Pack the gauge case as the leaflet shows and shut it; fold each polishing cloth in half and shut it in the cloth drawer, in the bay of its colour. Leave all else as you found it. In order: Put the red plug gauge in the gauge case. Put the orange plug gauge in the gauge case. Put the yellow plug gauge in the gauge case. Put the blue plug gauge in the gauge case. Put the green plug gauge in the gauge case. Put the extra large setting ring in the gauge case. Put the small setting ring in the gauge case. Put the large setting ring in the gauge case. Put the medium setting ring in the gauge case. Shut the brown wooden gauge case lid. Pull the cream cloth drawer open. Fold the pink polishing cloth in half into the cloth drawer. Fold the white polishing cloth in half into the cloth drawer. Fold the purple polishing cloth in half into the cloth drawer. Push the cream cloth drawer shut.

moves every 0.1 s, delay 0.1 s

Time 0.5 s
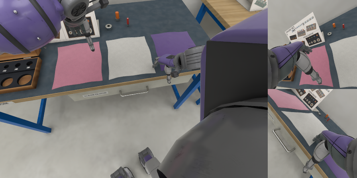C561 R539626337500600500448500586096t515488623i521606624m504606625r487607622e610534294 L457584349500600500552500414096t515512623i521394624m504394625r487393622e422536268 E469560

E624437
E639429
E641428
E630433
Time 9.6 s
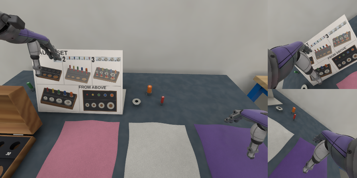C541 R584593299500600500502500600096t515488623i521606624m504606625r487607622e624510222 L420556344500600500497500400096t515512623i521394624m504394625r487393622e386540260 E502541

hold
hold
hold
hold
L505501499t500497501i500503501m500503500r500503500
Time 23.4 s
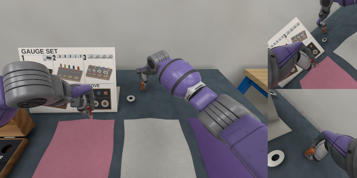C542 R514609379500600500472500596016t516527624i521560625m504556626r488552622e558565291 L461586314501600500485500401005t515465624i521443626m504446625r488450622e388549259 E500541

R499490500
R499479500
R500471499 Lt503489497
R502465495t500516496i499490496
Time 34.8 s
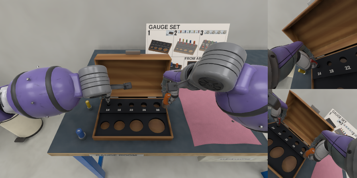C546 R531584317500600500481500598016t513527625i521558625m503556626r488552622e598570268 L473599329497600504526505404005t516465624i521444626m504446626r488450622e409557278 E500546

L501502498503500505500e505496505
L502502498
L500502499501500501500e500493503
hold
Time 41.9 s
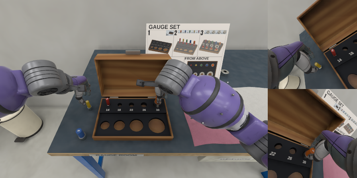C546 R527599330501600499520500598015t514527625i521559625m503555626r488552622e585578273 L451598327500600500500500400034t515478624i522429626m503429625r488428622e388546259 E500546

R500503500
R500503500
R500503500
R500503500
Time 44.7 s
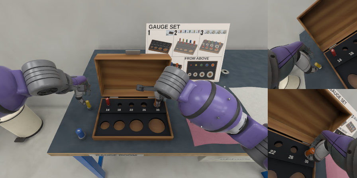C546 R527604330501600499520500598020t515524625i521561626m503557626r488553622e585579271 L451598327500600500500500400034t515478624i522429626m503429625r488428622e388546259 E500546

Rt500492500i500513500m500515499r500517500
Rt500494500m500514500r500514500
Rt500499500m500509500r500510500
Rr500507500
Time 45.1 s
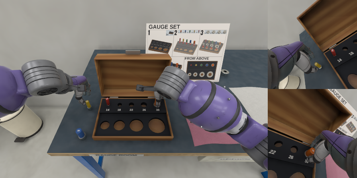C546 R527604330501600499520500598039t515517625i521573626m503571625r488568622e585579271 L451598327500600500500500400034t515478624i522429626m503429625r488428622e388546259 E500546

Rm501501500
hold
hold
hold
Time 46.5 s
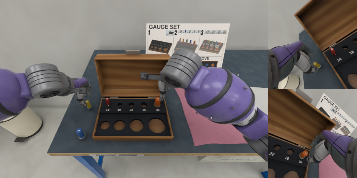C546 R530591328501600500517500599041t515519625i521575625m504574626r488575622e586575274 L451601327500600500501500400034t515478624i522429626m503429625r488428622e388547259 E500546

R529491489500487500500 L500508500
R529492488500488500500e536486476 L500508500
R529493488500488500500 L500508500
R529493488500488500500 L499507500
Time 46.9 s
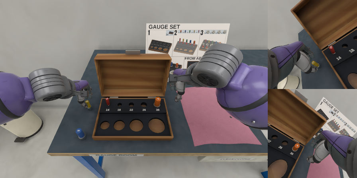C546 R542587324501600500499500600041t515519625i521575625m504574626r488575622e600570266 L451604327500600500500500400034t515478624i522429626m503429625r488428622e388549259 E500546

R526495490500489501500 L499506500
R522496492500491501500 L499505500
R515497495500495500500 L500503500
R509498497500497500500 L500502500
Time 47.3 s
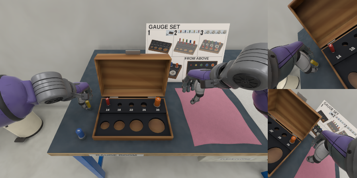C546 R553585320500600500484500599041t515519625i521575625m504574626r488575622e613564254 L450607327500600500500500400034t515478624i522429626m503429625r488428622e388550259 E500546

R503499499
hold
hold
Lt500498500i499503499m501501500r500501500
Lt500494500i499507499m501505500r500505500
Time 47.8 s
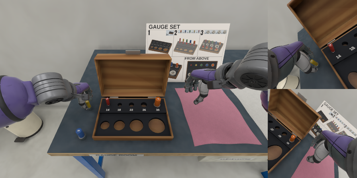C546 R554584319500600500482500598041t515519625i521575625m504574626r488575622e615562252 L450607327500600500500500400034t515478624i521429626m504429625r488428622e389550259 E500546

Lm500505500
Lt500495500i500505500m500505500r500505500
Lt500495500i500504500m500505500r500505500
Lt500496500i500504500m500505500r500505500
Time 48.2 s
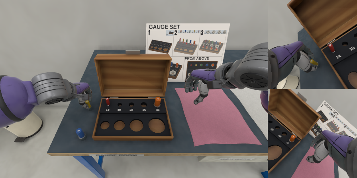C546 R554584319500600500482500598041t515519625i521575625m504574626r488575622e615562252 L450607327500600500500500400021t515472625i521436625m504434625r488434622e389550259 E500546

Lt500496500i500504500m500505500r500505500
Lt500495500i500504500m500505500r500506500
Lt500495500i500504500m500505500r500505500
Lt500497500i500505500m500505500r500506500
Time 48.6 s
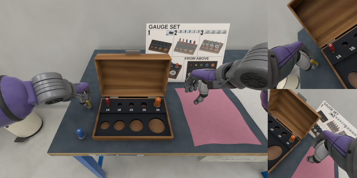C546 R554584319500600500482500598041t515519625i521575625m504574626r488575622e615562252 L450607327500600500500500400011t515467625i521441625m504441626r488441622e389550259 E500546

Lt500500499i501500500m500505500r500506500
Lm500506500r500506500
Lt500495499i500503499m500501499
Lt501490498i499507499m500500499
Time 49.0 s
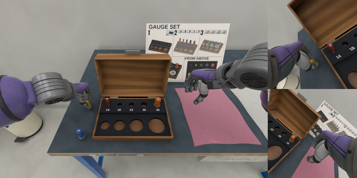C546 R554584319500600500482500598041t515519625i521575625m504574626r488575622e615562252 L450607327500600500500500400008t515467624i522441626m504447626r488448622e389550259 E500546

Lt501486497i499508498m500500499
Lt501488497m500502499
L500498500i499509497m500503498r500501500
L500494499
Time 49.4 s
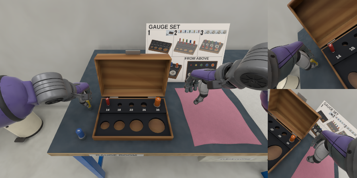C546 R554584319500600500482500598041t515519625i521575625m504574626r488575622e615562252 L450607327500600500500500400006t515464625i521441626m504445625r488449622e389550259 E500546

L500486500
L500479500t501489496
L500473500
L500469501i500510496
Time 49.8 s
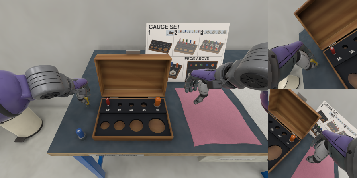C546 R554584319500600500482500598041t515519625i521575625m504574626r488575622e615562252 L450600327500600500501500400005t515464624i521441626m504446625r488450622e388548259 E500546

L503469501t501488496i500511496
L508473499t502486496
L516480498500499500500i499511496m500503499
L524488498501497501500
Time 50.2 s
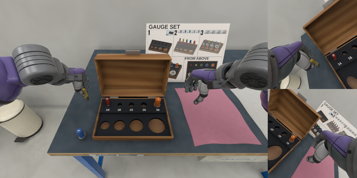C546 R554584319500600500482500598041t515519625i521575625m504574626r488575622e615562252 L453588327500600501501501400005t514464624i522442626m504446624r488450622e388544261 E500546

L530495498502497501500
L534499497502497501500
L535499497502497501500e527503528
L534498497502497501500
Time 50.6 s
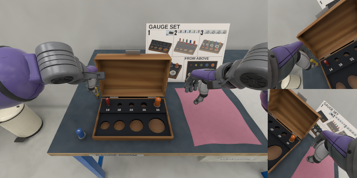C546 R554584319500600500482500598041t515519625i521575625m504574626r488575622e615562252 L466586326499600503505503400004t514464624i522442626m503447625r488450622e396546271 E500546

L533500499502497501500
L530505502
L527510505501499500500
L523516508
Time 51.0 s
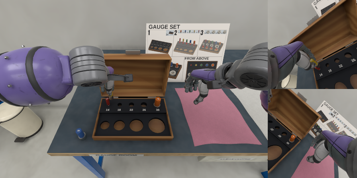C546 R554584319500600500482500598041t515519625i521575625m504574626r488575622e615562252 L480587326497600505509505401004t514464624i522442626m503447625r488450622e408547281 E500546

L515520506
L507523503
L502520500
L500513500
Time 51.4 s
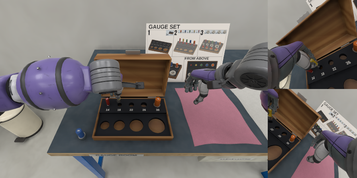C546 R554584319500600500482500598041t515519625i521575625m504574626r488575622e615562252 L485596328497600506509506401004t514464624i522442626m503447625r488450622e415552284 E500546

L500507500
hold
Lt503486495i498512495m501502499
hold
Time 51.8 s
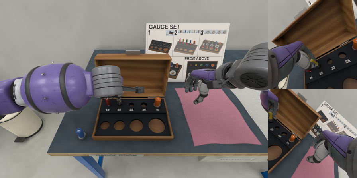C546 R554584319500600500482500598041t515519625i521575625m504574626r488575622e615562252 L485598329497600506509506401004t514464624i522442626m503447625r488450622e415554284 E500546

hold
L500501499501500499500t503487496i499512496m500501500
L499503498502500498500t502491497i500510496m500500501
L499503498i500511496
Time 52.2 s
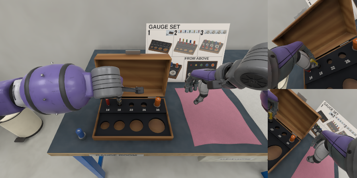C546 R554584319500600500482500598041t515519625i521575625m504574626r488575622e615562252 L485598328498600507509507401005t515464624i521441626m504446625r488450622e414554283 E500546

L499502499i499511496
L500502500m500501499
L500503501
L501503501
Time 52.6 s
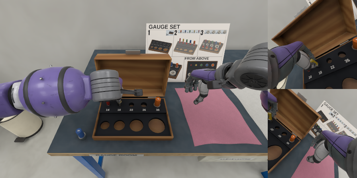C546 R554584319500600500482500598041t515519625i521575625m504574626r488575622e615562252 L485600328499600508509508401005t515464624i521442626m504446625r488450622e414555283 E500546

L501503500
L500503500
L500503500
L500503500
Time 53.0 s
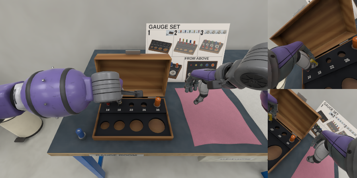C546 R554584319500600500482500598041t515519625i521575625m504574626r488575622e615562252 L485601328499600507509508401005t515464624i521442626m504446625r488450622e414555283 E500546

L500503500
L500504500
L500504500
L500503500
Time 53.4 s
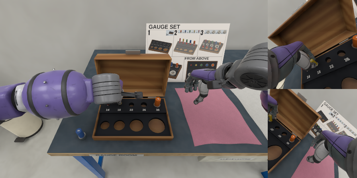C546 R554584319500600500482500598041t515519625i521575625m504574626r488575622e615562252 L485603328499600507509508401005t515464624i521442626m504446625r488450622e414556282 E500546

L500503500
L500503500
L500503500
L500503500
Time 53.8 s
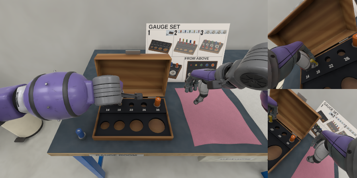C546 R554584319500600500482500598041t515519625i521575625m504574626r488575622e615562252 L485604328499600508509508401005t515464624i521442626m504446625r488450622e414557282 E500546

L500504500
L500504500
L500500500t502489497i499511496
Lt503488496i499512496
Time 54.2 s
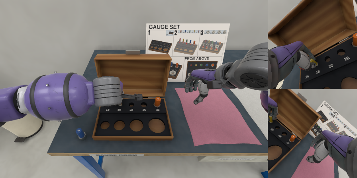C546 R554584319500600500482500598041t515519625i521575625m504574626r488575622e615562252 L485605329499600508509508401005t515464624i521442626m504446625r488450622e414557282 E500546

hold
hold
hold
hold
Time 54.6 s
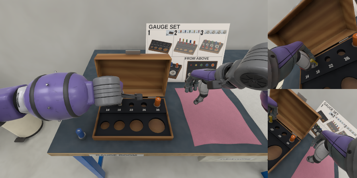C546 R554584319500600500482500598041t515519625i521575625m504574626r488575622e615562252 L485604328499600508509508401005t515464624i521442626m504446625r488450622e414557282 E500546

Lt502491497i499510496
Lt501496499i500504499m500501500
Lt500501500i500499500m500499500
Lt500501500m500498500r500498500
Lt500502500i500498500m500497500r500497500
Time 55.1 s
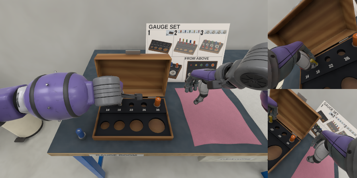C546 R554584319500600500482500598041t515519625i521575625m504574626r488575622e615562252 L485604328499600508509508401007t515465624i521440626m504446625r488450622e414557282 E500546

Lt500502500i500498500m500497500r500497500
Lt500505500i500495500m500494500r500494500
Lt500510500i500491499m500488500r500484500
Lt500512500i500488499m500486500r500479500
